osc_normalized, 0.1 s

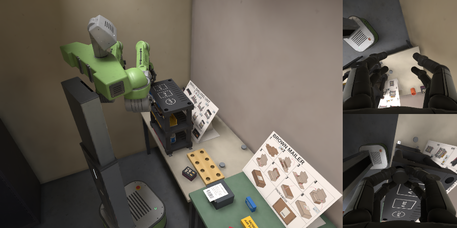R 442 244 1149, 2 -12 -99, 100 -2 3, 17, tips 19 -15 146, 18 18 146, -18 17 146, -18 -15 146. L 381 549 1090, 0 0 -100, 60 80 0, 55, tips 18 36 147, 18 -35 147, -18 -35 146, -18 36 147. Base. Camera -372 -1020 2022, 49 61 -62, 77 -64 -3

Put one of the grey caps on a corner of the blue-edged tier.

[-0.007, 0.004, -0.013, 0.000, 0.000, 0.000, 0.97, 0.000, 0.000, 0.000, 0.000, 0.000, 0.000, 0.000, 0.000, 0.000, 0.000, -0.006, 0.000, 0.000, 0.000, 0.000, 0.000, 0.000, 0.000, 0.12, 0.000, 0.000, 0.000, 0.000, 0.000, 0.000, 0.000, 0.000, 0.000, 0.000, 0.000, 0.000, 0.000, 0.000, 0.000]
